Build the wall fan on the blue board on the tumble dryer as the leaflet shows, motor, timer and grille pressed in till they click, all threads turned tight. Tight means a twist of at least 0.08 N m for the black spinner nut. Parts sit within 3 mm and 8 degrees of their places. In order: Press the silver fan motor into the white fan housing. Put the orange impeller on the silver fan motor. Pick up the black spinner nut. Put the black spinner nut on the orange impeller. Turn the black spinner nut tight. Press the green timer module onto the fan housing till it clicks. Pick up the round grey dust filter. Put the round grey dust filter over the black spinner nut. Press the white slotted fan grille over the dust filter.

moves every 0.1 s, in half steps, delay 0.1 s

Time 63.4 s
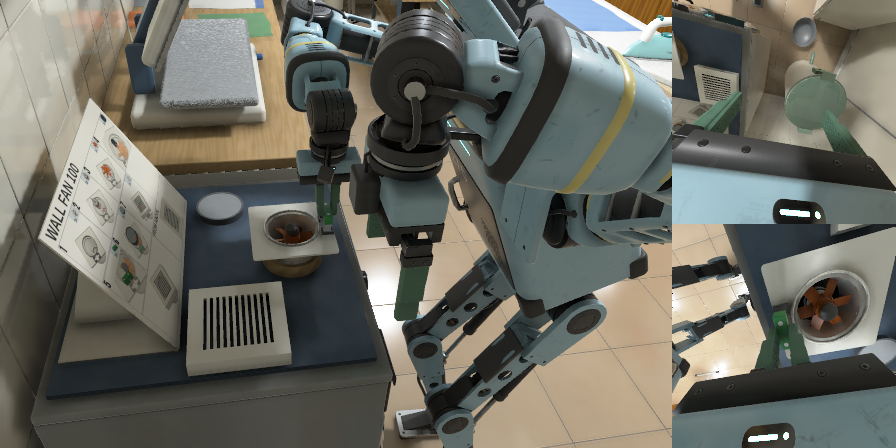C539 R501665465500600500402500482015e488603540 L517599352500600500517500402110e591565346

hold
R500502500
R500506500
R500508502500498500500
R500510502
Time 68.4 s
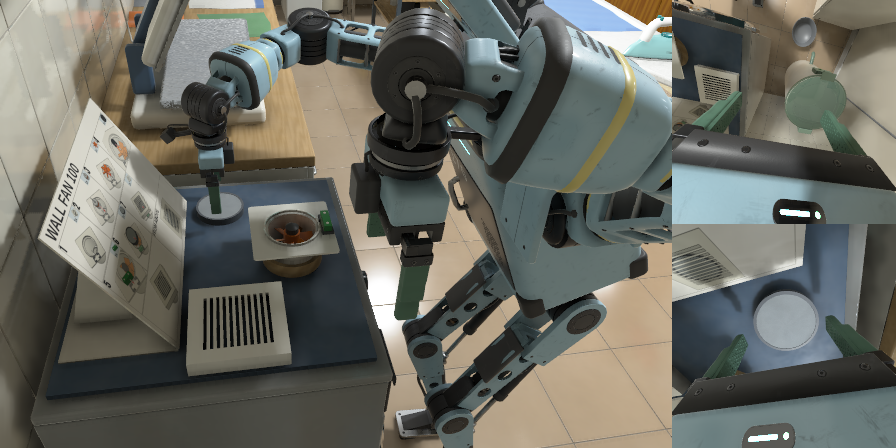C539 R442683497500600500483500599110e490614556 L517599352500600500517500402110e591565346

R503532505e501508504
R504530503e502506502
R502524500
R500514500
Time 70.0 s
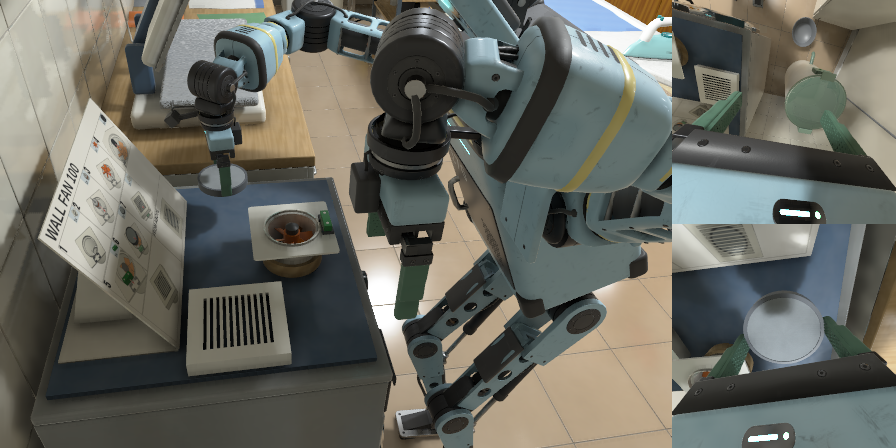C539 R450664491499600500464500593101e491605556 L517599353500600500517500402110e591565346

R587484423500474498500e497478471
R592498420500474498500
R592500420500476498500
R587500423498476500500
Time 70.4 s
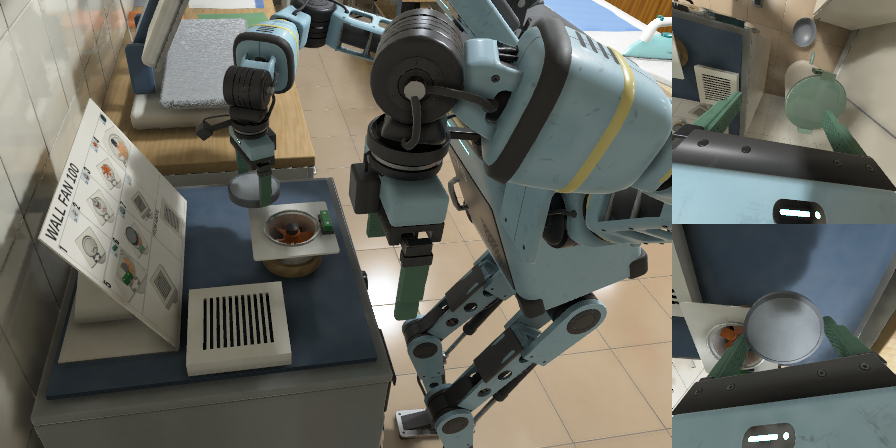C539 R470663474500600501447499585101e490602548 L517599352500600500517500402110e591565346

R578500430498478500500
R561500447500484500500
R540500464500490498500
R519500483498494498500
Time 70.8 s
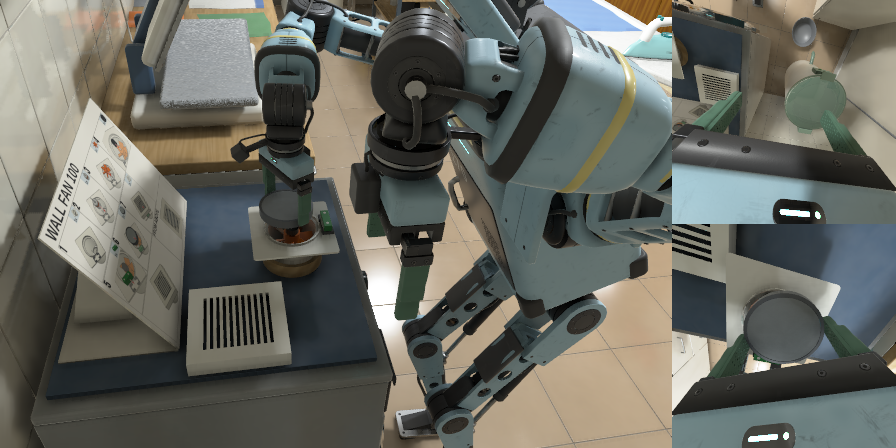C539 R484663462500600500436499577101e489601538 L517599352500600500517500402110e591565346

R505502495
R500500500
hold
R500500500
R500504500
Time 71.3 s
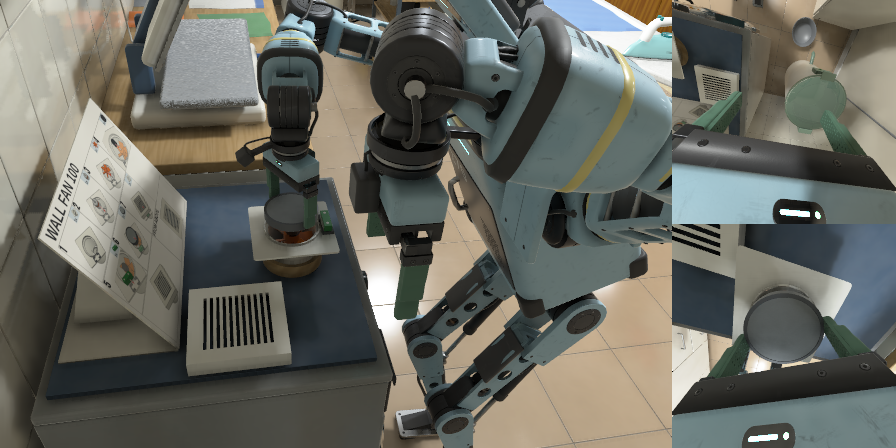C539 R485663462500600500436500576101e489601538 L517599352500600500517500402110e591565346

R500508500
R500510500
R500510500
R500510500
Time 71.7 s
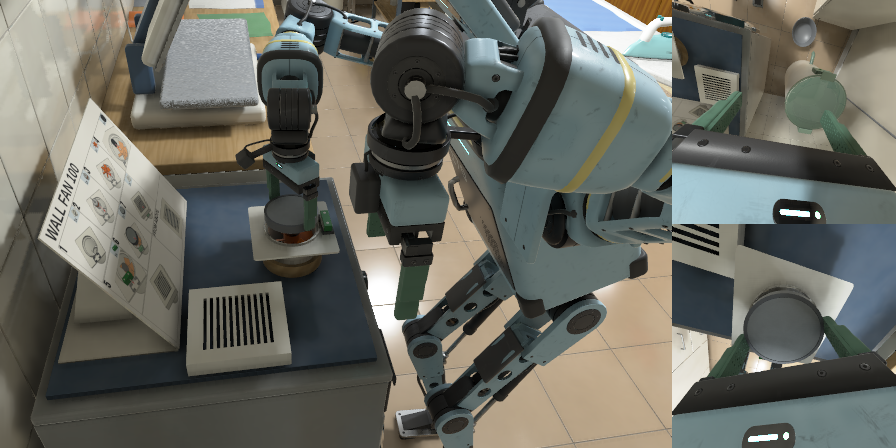C539 R485665461500600500436500577101e488602538 L517599352500600500517500402110e591565346

R500510500
R500510500
R500510500
R502510500
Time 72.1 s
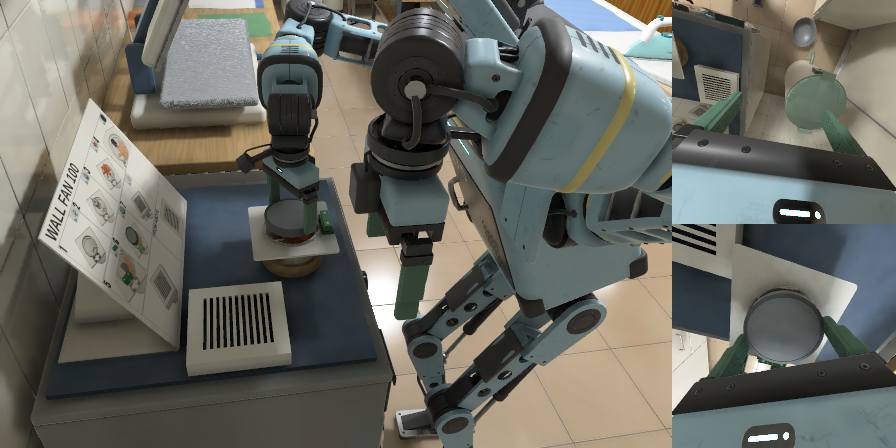C539 R485667461500600500436500576101e488603538 L517599352500600500517500402110e591565346

R502510500
R500510500
R500510500
R500510500e501496496
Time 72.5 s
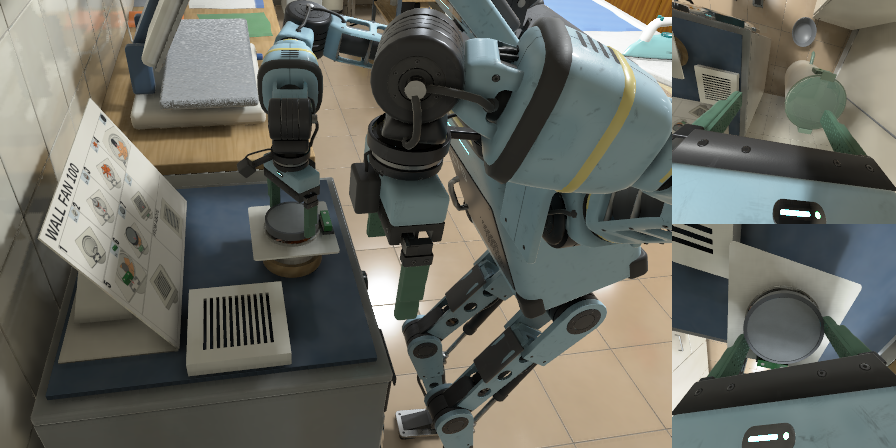C539 R485669462500600500436500576101e488605538 L517599352500600500517500402110e591565346

R500510500e501496496
R500508500500500502500e500500500
R500510500e499506496
R500500500
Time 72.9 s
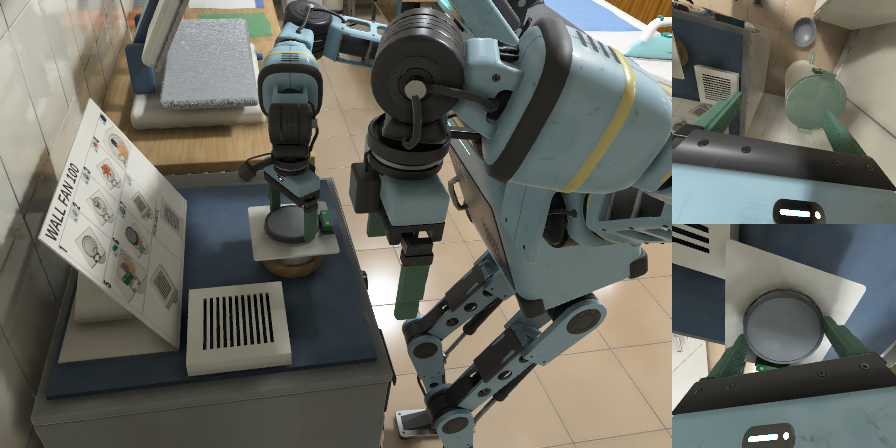C539 R485671461500600500436500577101e488604537 L517599352500600500517500402110e591565346

hold
hold
hold
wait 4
L500502498502502500500
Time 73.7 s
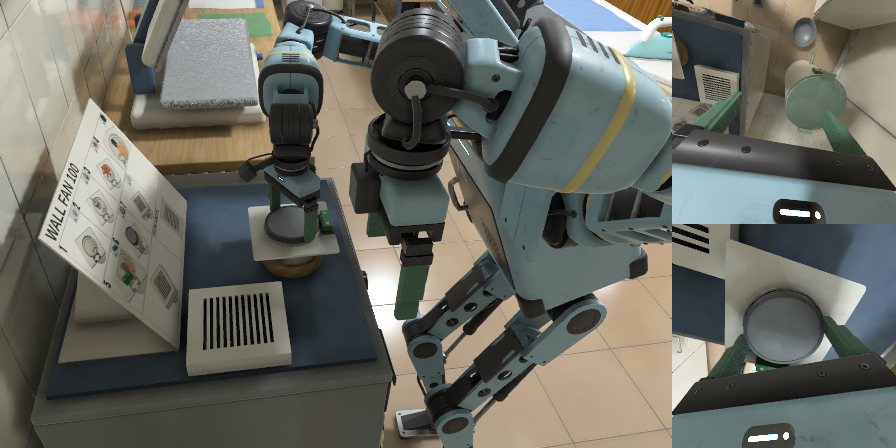C539 R485671461499600500436500577101e488604537 L517599352500600500517500402110e591565346

L503506494504504503500
L505510493507508505500e516512488
L506512489509512508500e522514487
L508516489511514510500e523522483
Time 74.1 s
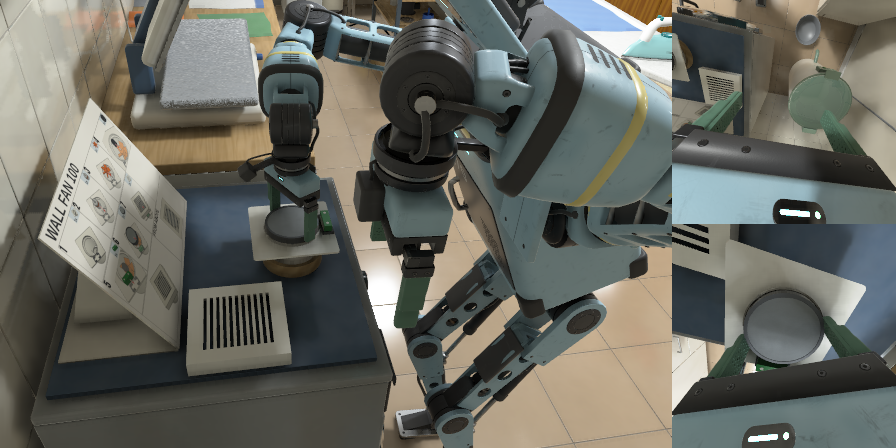C539 R485671461499600500436500577101e488604537 L518601351496600506510506401110e594568344

L506522489514518512500e526532478
L506524489516522515500e528538476
L504528490518524517500e528544474
L503532496517528521500e529552472
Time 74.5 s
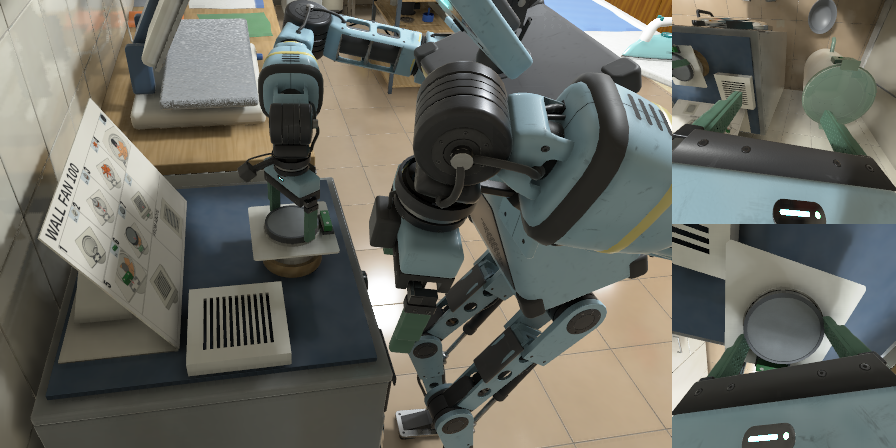C539 R485671461499600500436500577101e488604537 L520607349486597520491519402110e600576339

L498536502518532525500e527558472
L492538509520536528500e521566471
L487540516521540532500e515572472
L481538527521542536500e508578473
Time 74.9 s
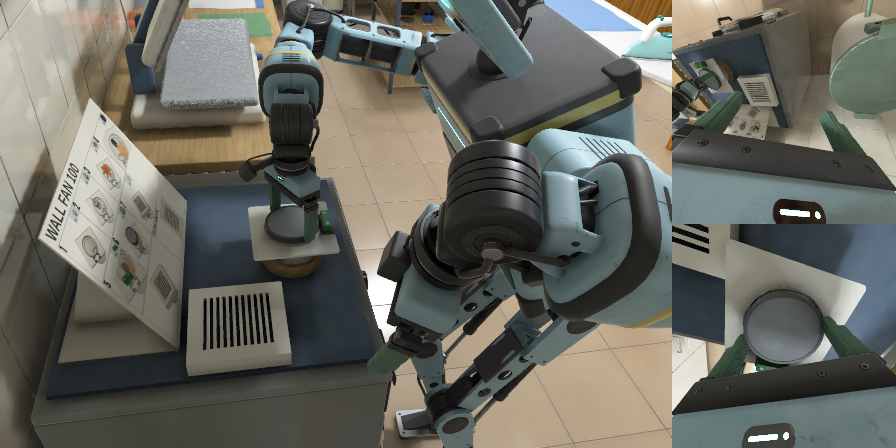C539 R485671461499600500436500577101e488604537 L517616351473588540459527413110e605590333

L475536541520544538500e498582475
L474538546516544537500e491586478
L481548543512538528500e481584483
L488560535504530513500e474576486
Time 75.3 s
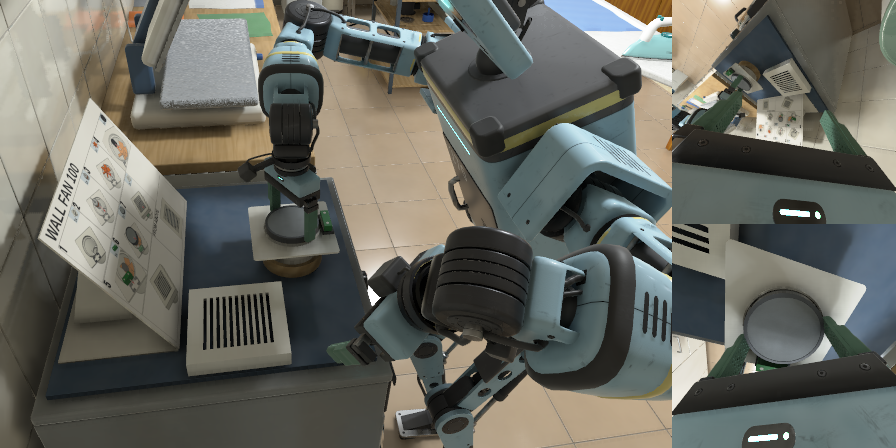C539 R485671461499600500436500577101e488604537 L513626361469575558429522433110e603609328

L493570531498526500500
L491570533497524495500e455558493
L483562530496520497500e454548499
L473552526494516499500e453536501
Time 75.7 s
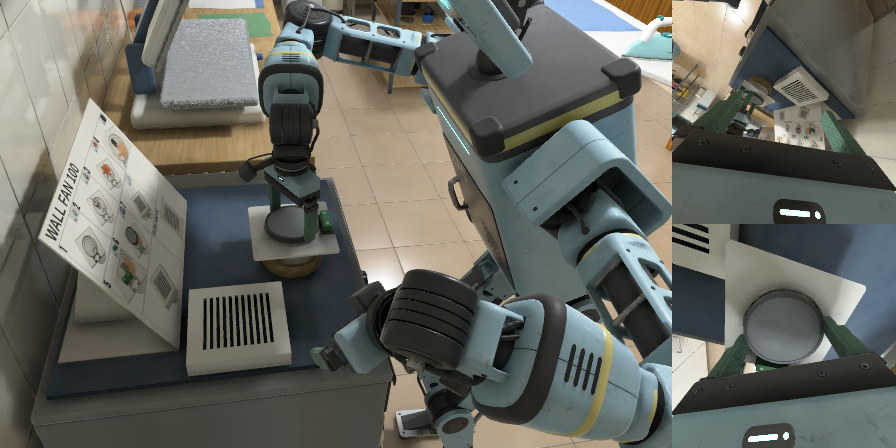C539 R485671461499600500436500577101e488604537 L510638367479577560419521445110e594622326

L468548525494514497500e451530502
L465542527494514497500e449522504
L465540529492514499500e448516506
L464538533488516500500e446510507
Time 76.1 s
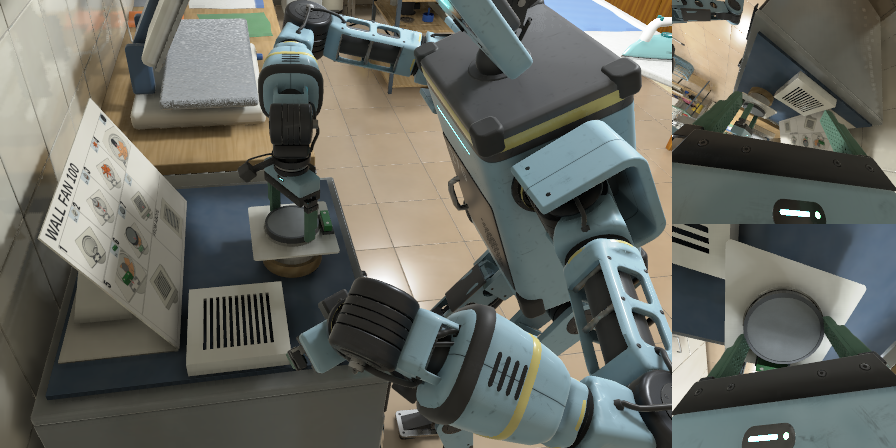C539 R485671461499600500436500577101e488604537 L503648373487580558414520453110e582627327

L466534533486516500500e440500510
L467530531484516499500e443496511
L469526529482516499500e443490513
L471524528482516499500e445486515
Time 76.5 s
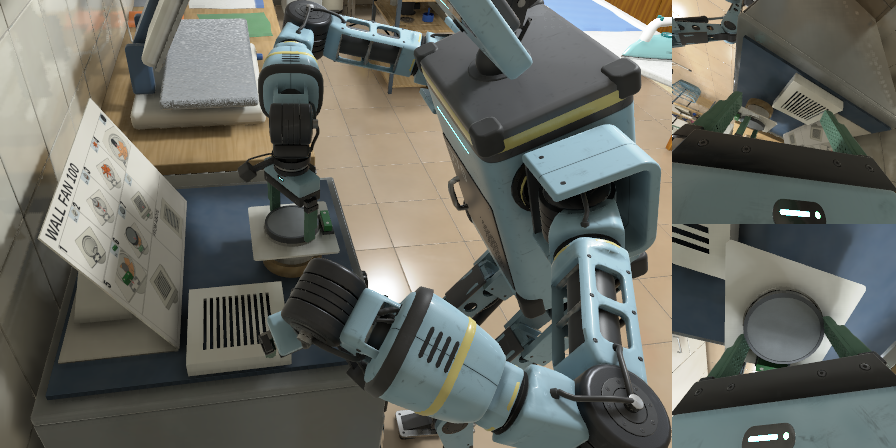C539 R485671461500600500436500577101e488604537 L495655380495587550409516463110e570626330

L472520524480516501500e451478514
L473518518478514500500e451474516
R500500500 L475514514478514500500e455472517
L476510510477514502500e459470518
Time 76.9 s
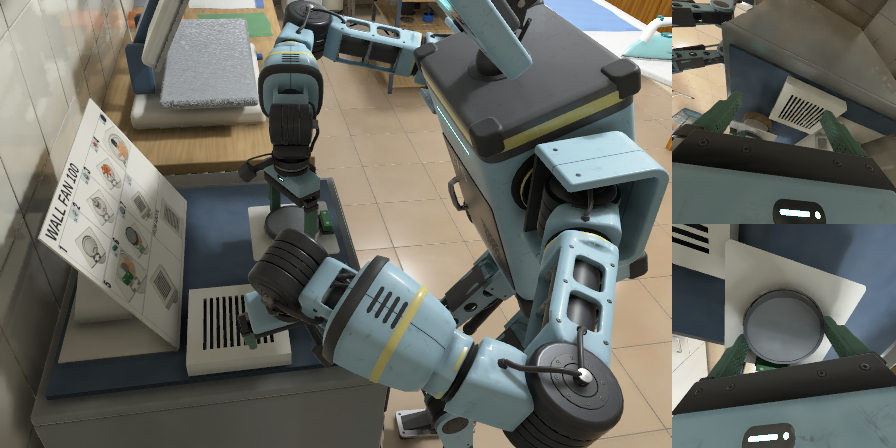C539 R485671461499600500436500577101e488604537 L489659384500594535405511471110e559621333

L479506505475512502500e463468518
L482504501477510502500e471468516
L482502499479508503500e473468516
L485502495479508503500e477472515
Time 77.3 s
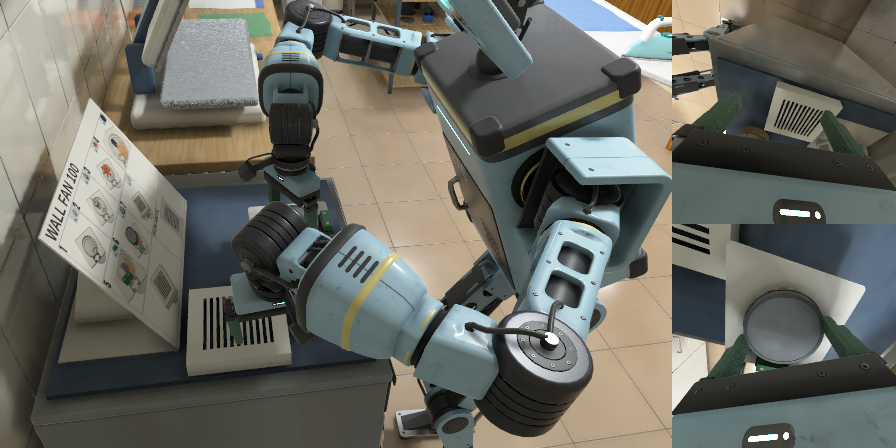C539 R485671461499600500436500577101e488604537 L485660384501598519403505478110e552614337

L485498493481506503500e479472515
L487498494484506501500e484472514
L489498492486504502500e486476512
L491496492488504502500e488480510
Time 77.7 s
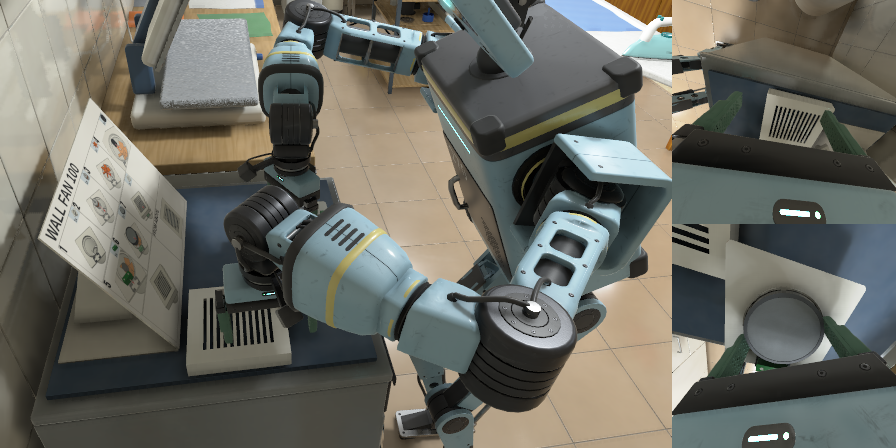C539 R485671461499600500436500577101e488604537 L482660383500600505402501482110e548608340

L495498493490504500500
L494496497494502501500
hold
L500500498498500500500
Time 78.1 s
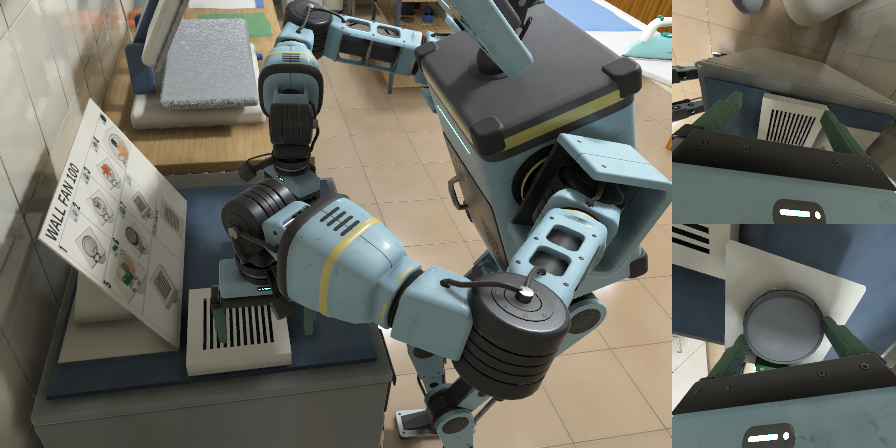C539 R485671461499600500436500577101e488604537 L481659382500600500401500484110e547607341

L500500498
hold
hold
R500500500500500500510 L485514506500500500490
R500496500 L469528513
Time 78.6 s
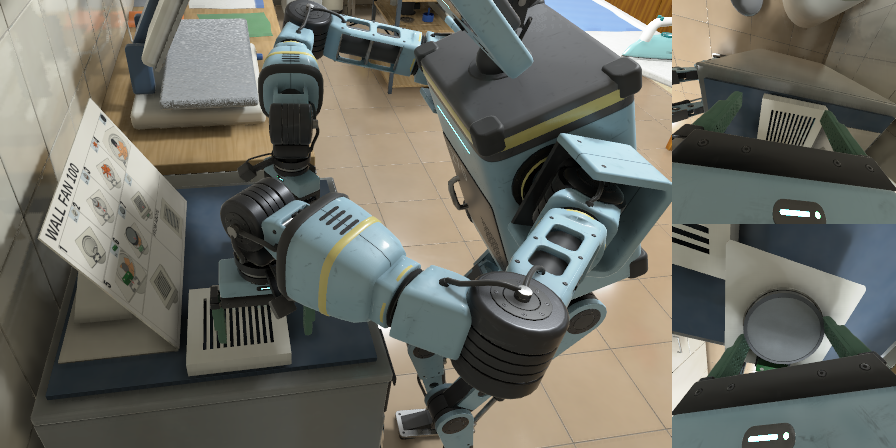C539 R485671461499600500436500577107e488604537 L480660382500600500401500484102e545607341

R498480500 L454542519
R494464497500496500460 L446550522e456512533
R487466492500472500460 L454544519
R482478487500446498460 L468528513
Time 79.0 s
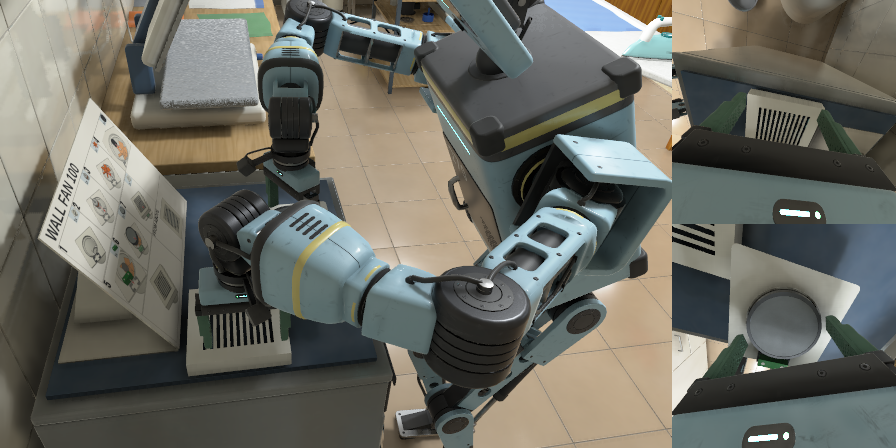C539 R483665461499600500429500570092e488602537 L470670386501600500401501484100e536610348

R478490484500430498468 L483514507
R475496482500422500500
R473500479500420502500
R473502481500420500500
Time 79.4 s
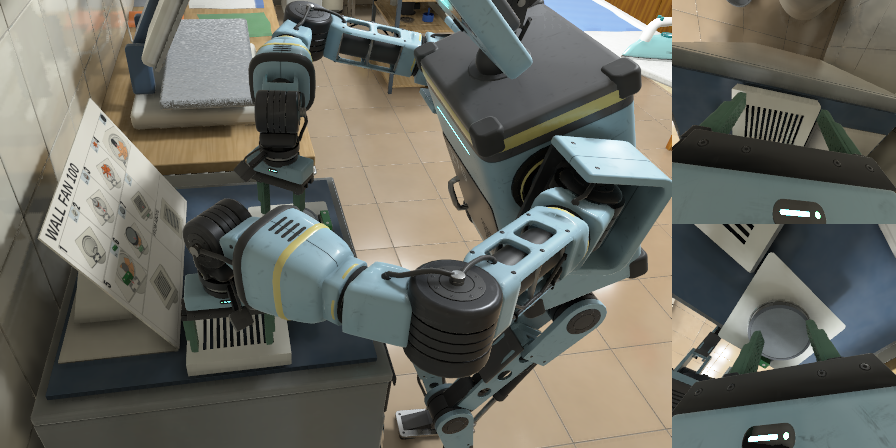C539 R478663457500600500402500521060e488604533 L468672387500600500401500484100e535611349

R473502481498420500500
R471502481498420500500
R471502479500418500500
R471500479500418500500e502504474
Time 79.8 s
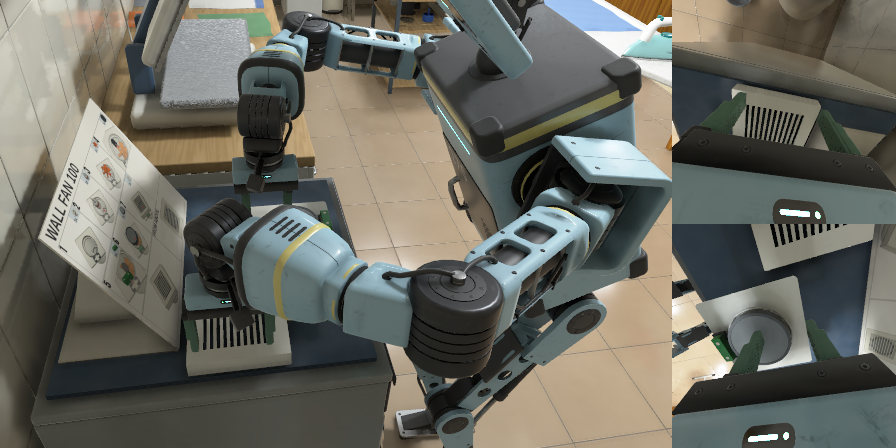C539 R473664453501600500405501468060e488608527 L468672387500600500401500484100e535611349

R473502479500420500500
R473502481498420500500
R473502481498420500500
R471502481498420502500
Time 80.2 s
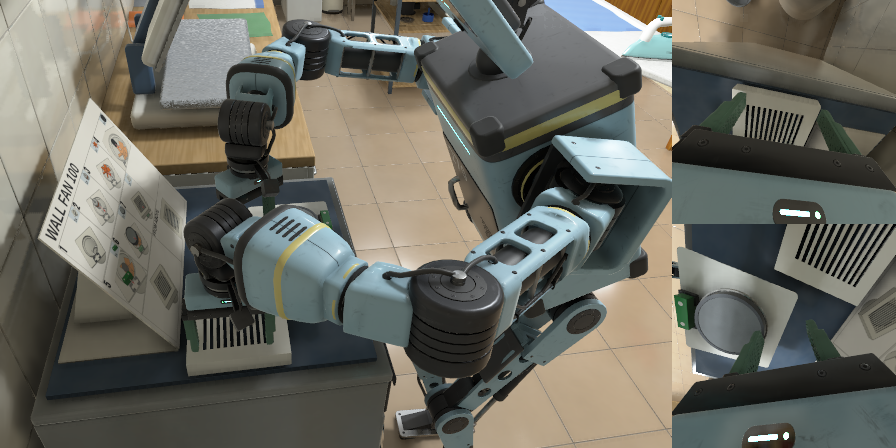C539 R466664448501600500447501415060e488610521 L468672387500600500401500484100e535611349

R473504479500418502500
R475506482500420500500
R476514484500432500500
R480526487500444500500
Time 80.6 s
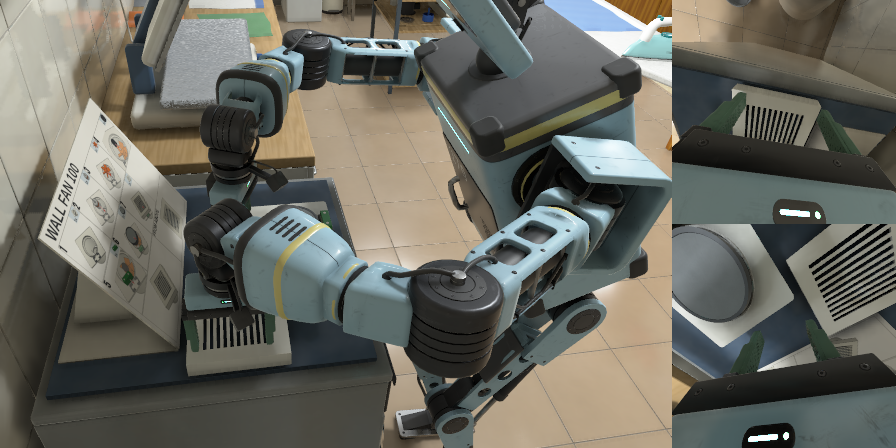C539 R460666444501600501502501400060e489612515 L468672387500600500401500484100e535611349

R487534492500468500500
R494534497
R500522500500498502500
hold
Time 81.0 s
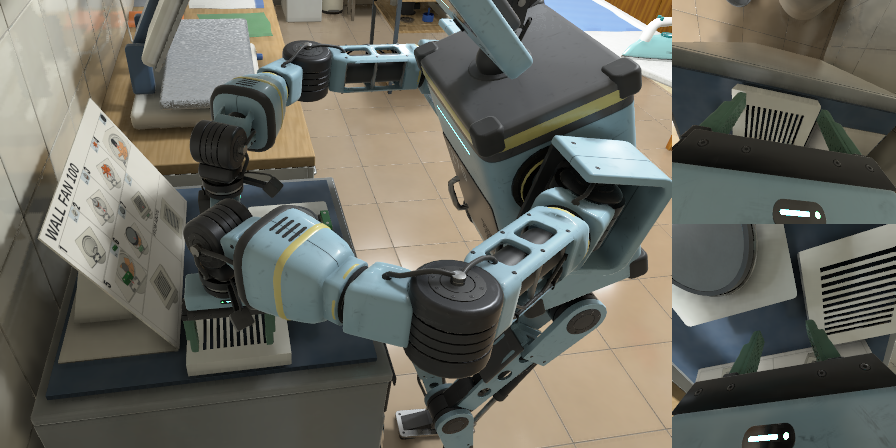C539 R458672443501600501516501401060e489616513 L468672387500600500401500484100e535611349

hold
hold
R500520500 L502520500
R500538502 L506542499
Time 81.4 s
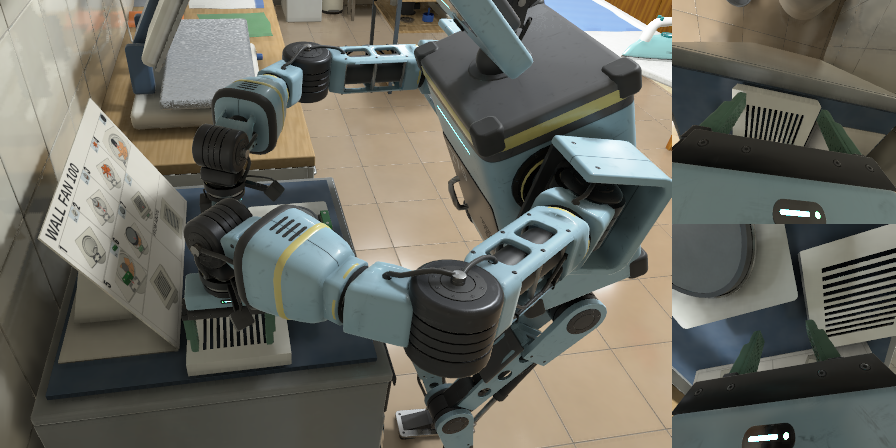C539 R458672443500600501516501401060e489616513 L468672387500600500401500484100e535612349

R502548502 L508554499500498500500
R502546502498498500500 L506552499
R502546502 L504548501
R500542502 L502544500
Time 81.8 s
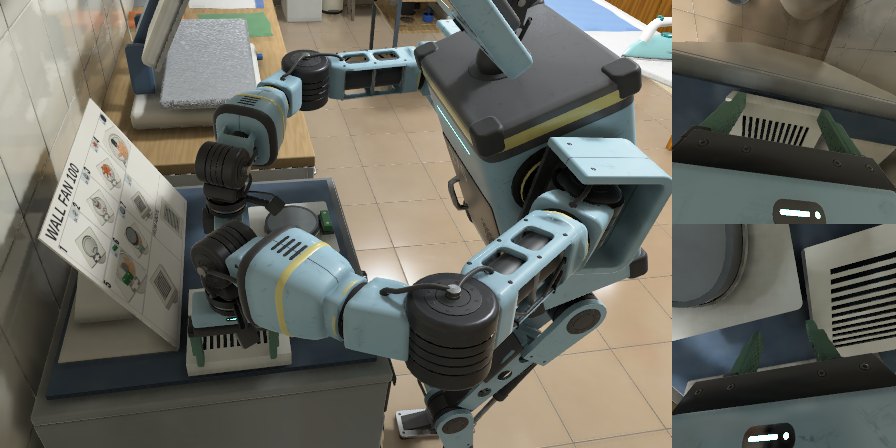C539 R458684443500600500517500402060e489622513 L469685387500600500401500483100e535617349

R500536500 L498538500
R500530498 L500534500
R501518494 L499520504e495502503
R502506488 L499506508
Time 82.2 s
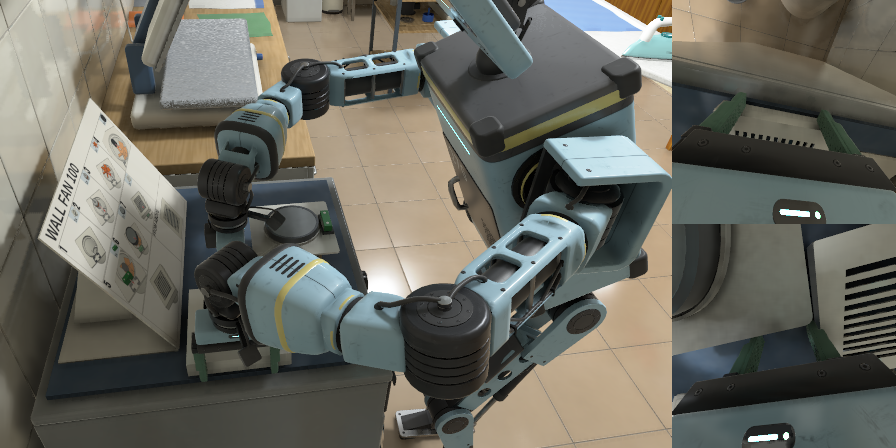C539 R459690443500600500517500401060e490626512 L469692387500600500401500483100e534620349

R502500486 L496498512
R502498486 L498500512
hold
R504500488498500500500
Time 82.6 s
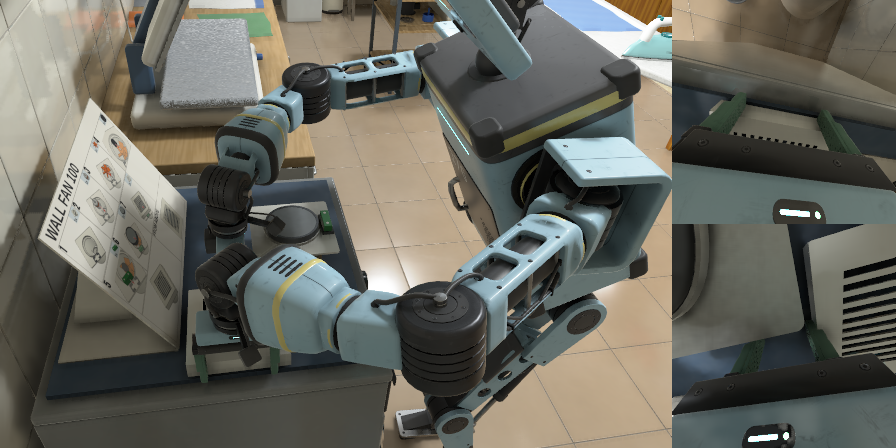C539 R458691442500600501517501401057e490626511 L469692388500600499402500482100e533620350

hold
hold
R504478488 L498478512
R504454488 L498456512
R504434488 L500436512
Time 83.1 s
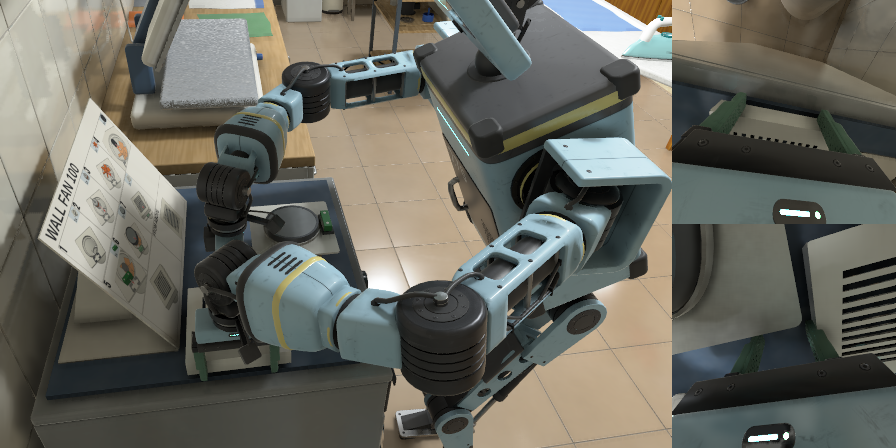C539 R458685442500600501517501401058e490624511 L469686388500600499402500482100e534618349

R506428489 L502428512
R504424488 L500422512e504462501
R504424490 L500424514
R508432501 L502432525
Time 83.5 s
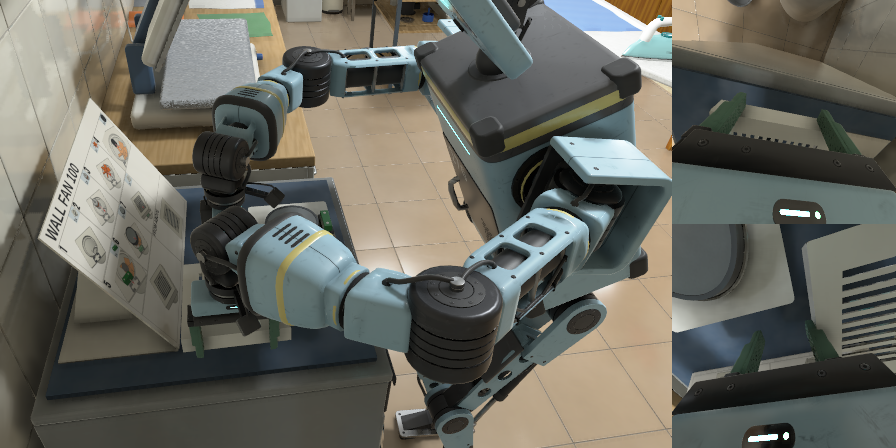C539 R458669442500600501517501401057e490615511 L469670388500600499402500482100e535611349

R514444512 L510446536
R522464530 L518466554
R527486547e489484565 L523486571
R530496555 L526496577e485492516
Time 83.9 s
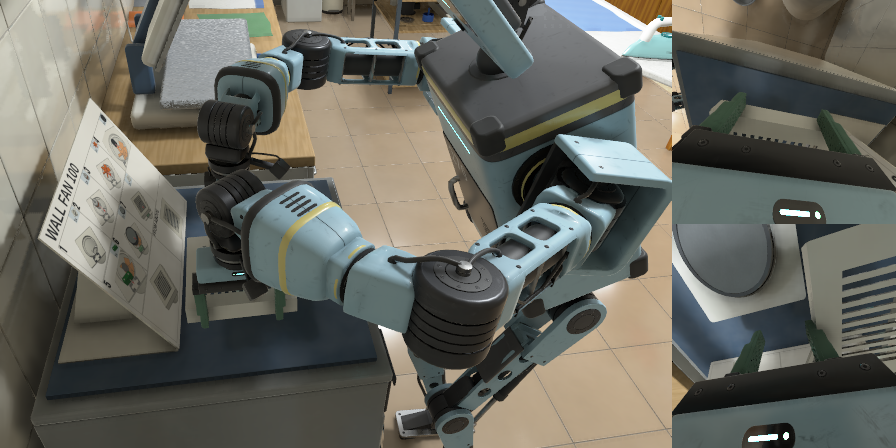C539 R462663452499600501517501401057e488610522 L473664398500600499402500481100e534608351

R530498555 L528498579e485488518
R530496553 L528498577
R530496553 L528498577504502501500
R530498553498498498500 L528500577
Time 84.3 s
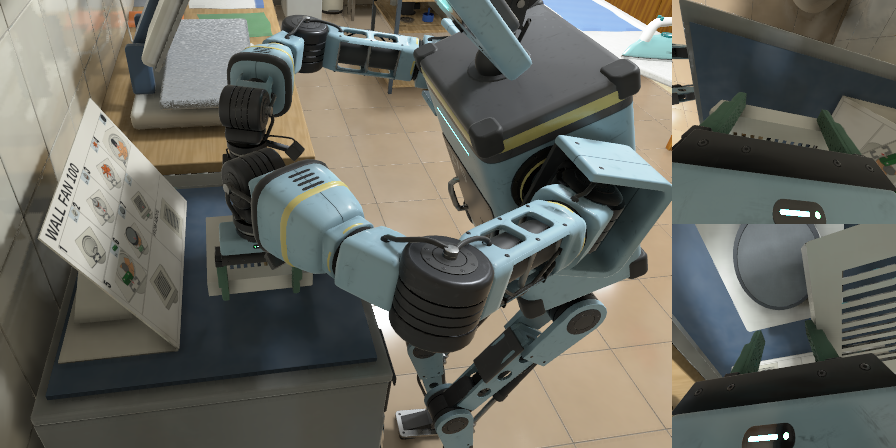C539 R467663464499600501517501401057e487610538 L478664411500600499402500481100e530606354

R530498553 L528500577
R530498553 L528500577
R530498553 L528500577502502500500e474490538
R530498553 L528498577
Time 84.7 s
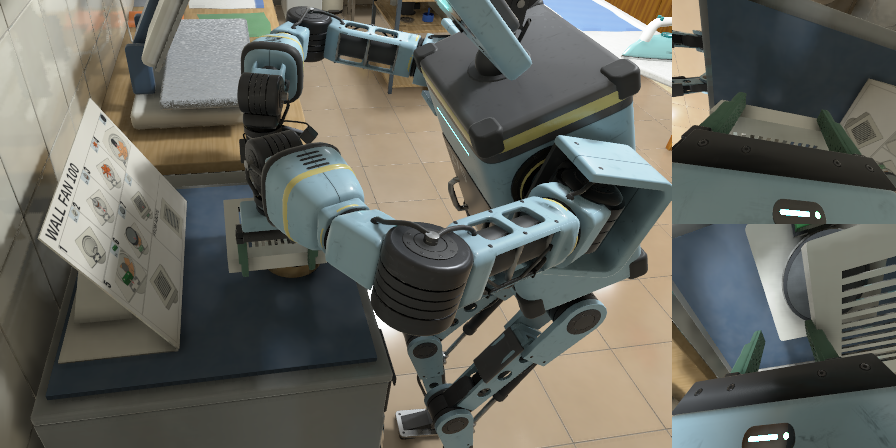C539 R474663480500600501518501402057e489610553 L485664426500600499402500480100e526605361

R530498553 L526498575
R525498545 L524500567
R519498531498498500500 L518500554
R512498512 L511500534
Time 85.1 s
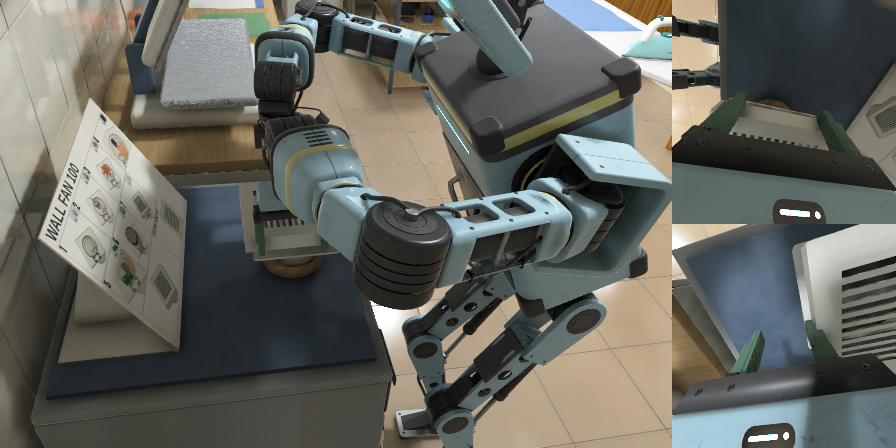C539 R478663490500600501518501402057e493610565 L488665436500600499402500480100e521604367

L503498519
hold
L500498512
hold
R504500490 L502500512
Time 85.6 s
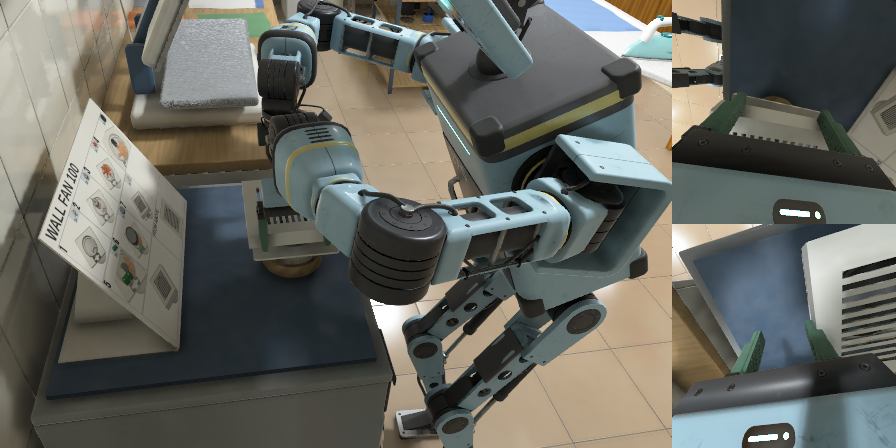C539 R478663491500600502518502402057e493610565 L489665437500600499402500480100e521604368

R506510489496500499500 L504510513
R510522489 L504522513
R508528489 L502528512
R506528489e497508493 L500528512
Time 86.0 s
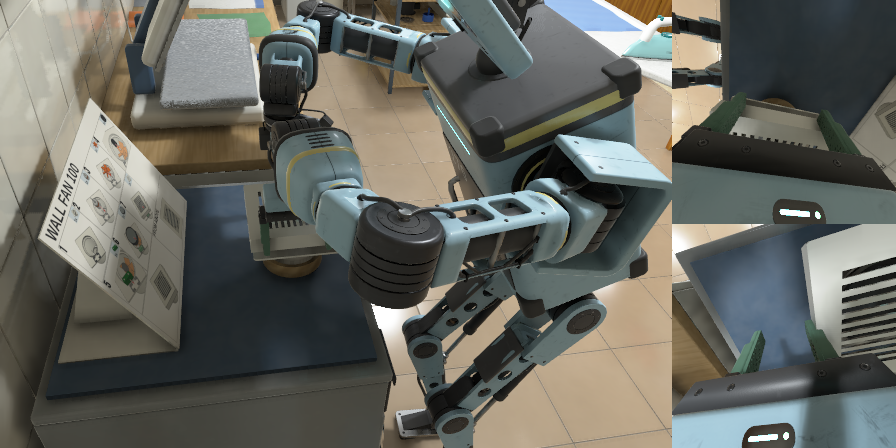C539 R479669491500600501518501402057e493612566 L490670437500600499402500481100e521606368

R504522488 L500522512
R504514488496500499500 L500516512e497502504
R504512488 L500512512
R504512490 L500512512
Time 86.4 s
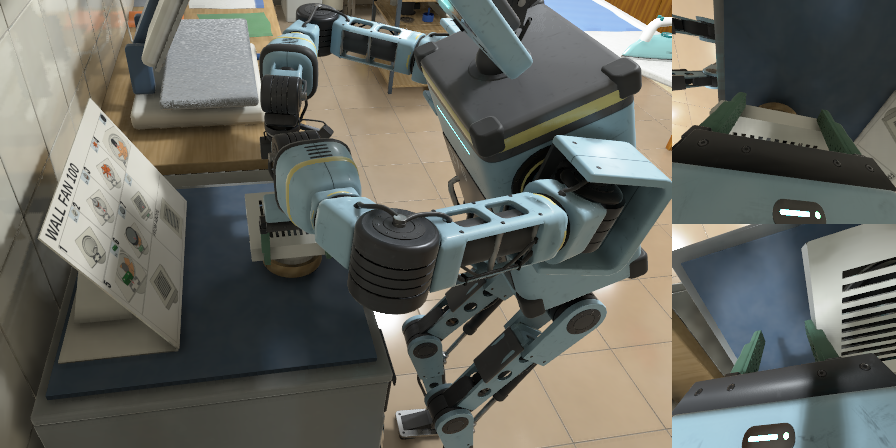C539 R479672491500600501518501402057e493614566 L490673437500600499402500481100e520608368

R502512488 L498512512
R502512488 L498514512
R502512488 L498516512502502500500
hold
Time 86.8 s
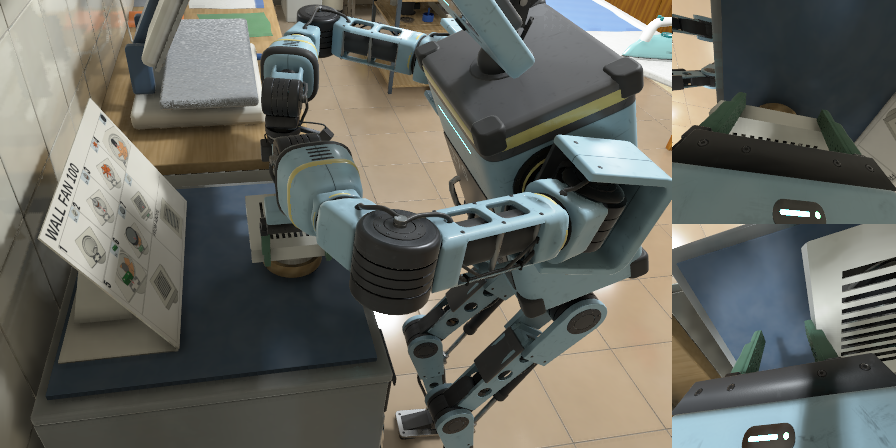C539 R479673491500600500518500402057e493614566 L490674438499600499402499481100e520608368

R502510490
hold
hold
R506504499 L494504499
R511496510 L489496490500500500500
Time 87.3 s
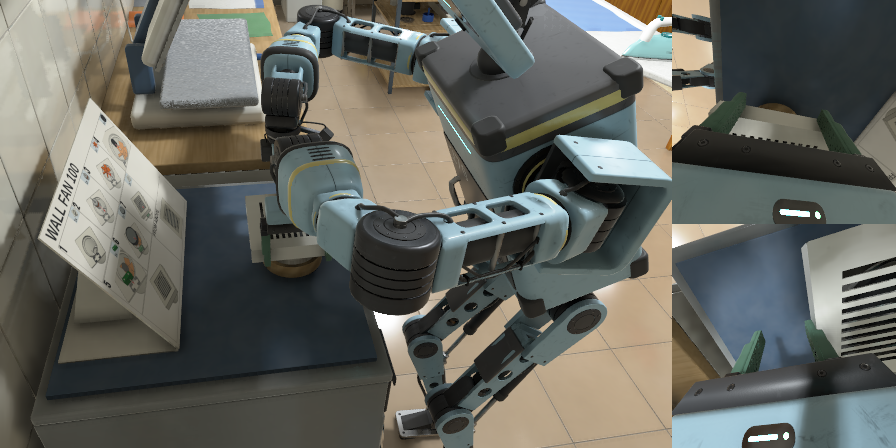C539 R479673491500600499518499402059e493615567 L489674437499600500402499482100e520609367

R518482515 L483478481
R523466520 L479460478500498500510
R533450524 L476446472500494500500
R537440534500502500540 L479442464500482500500
